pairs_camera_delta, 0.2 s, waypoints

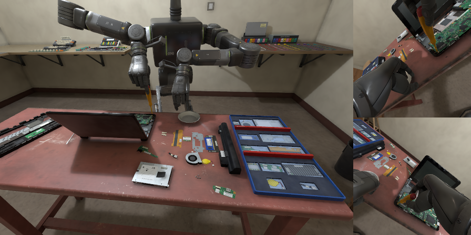R -122 -117 665, 13 84 53, -1 54 -84, 8, tips 15 29 125, 15 60 126, 7 45 63, -10 43 56, -22 41 51. L 4 -55 744, 2 84 54, 18 -53 83, 9, tips 15 -30 125, 15 -64 126, 6 -43 75, -10 -40 66, -21 -39 60. Base. Camera 399, -2 -84 -54

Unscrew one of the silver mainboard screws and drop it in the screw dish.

R: position x=+0 y=+1 z=+0 rotation rx=-0.8 ry=-19.5 rz=-13.0 grip=-8 thumb thumb_x=+1 thumb_y=+10 thumb_z=-2 index index_x=+1 index_y=-10 index_z=-3 middle middle_x=+0 middle_y=+0 middle_z=+0 ring ring_x=+0 ring_y=-1 ring_z=+1 little little_x=+0 little_y=+0 little_z=+0 | L: position x=+0 y=+0 z=+0 thumb thumb_x=+0 thumb_y=+0 thumb_z=+0 index index_x=+0 index_y=+0 index_z=+0 middle middle_x=+0 middle_y=+0 middle_z=+0 ring ring_x=+0 ring_y=+1 ring_z=-1 little little_x=+0 little_y=+0 little_z=-1 | base forward=+0 left=+0 turn_left=+0.0
